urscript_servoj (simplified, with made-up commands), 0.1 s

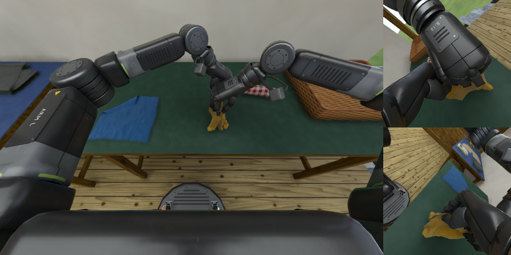R joints 97 51 -89 114 112 -59 -34, 396 -105 959, 1 0 -100, -1 100 0, 0, tips 15 37 124, 22 51 126, 4 51 126, -12 47 122, -28 49 109. L joints 90 10 -80 77 100 -64 -26, 484 -108 958, 0 0 -100, -1 100 0, 0, tips 17 -46 121, 15 -60 126, 3 -55 125, -12 -51 122, -28 -53 109. Torso joints 257. Base. Head 0 54. Camera 100 -2 1331, 52 0 -85, 0 -100 0
right: servoj([1.6850, 0.8965, -1.5613, 1.9812, 1.9481, -1.0341, -0.5866])
right: rq_move(255)
right: set_thumb([0.015, 0.037, 0.124])
right: set_index([0.022, 0.051, 0.126])
right: set_middle([0.004, 0.051, 0.126])
right: set_ring([-0.012, 0.047, 0.122])
right: set_little([-0.028, 0.049, 0.109])
left: servoj([1.5721, 0.1790, -1.4021, 1.3409, 1.7396, -1.1217, -0.4596])
left: rq_move(255)
left: set_thumb([0.017, -0.046, 0.121])
left: set_index([0.015, -0.060, 0.126])
left: set_middle([0.003, -0.055, 0.125])
left: set_ring([-0.012, -0.051, 0.122])
left: set_little([-0.028, -0.053, 0.109])
set_torso([0.257])
set_base([0.000, 0.000, 0.0000])
set_head([-0.0011, 0.9493])

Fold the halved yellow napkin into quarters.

right: servoj([1.6853, 0.8965, -1.5617, 1.9823, 1.9477, -1.0338, -0.5852])
right: set_thumb([0.019, 0.072, 0.107])
right: set_index([0.019, 0.030, 0.116])
right: set_middle([0.005, 0.040, 0.120])
right: set_little([-0.028, 0.050, 0.109])
left: set_thumb([0.019, -0.068, 0.109])
left: set_index([0.020, -0.038, 0.118])
left: set_middle([0.005, -0.048, 0.121])
left: set_little([-0.027, -0.053, 0.109])
set_base([0.000, 0.000, 0.0001])
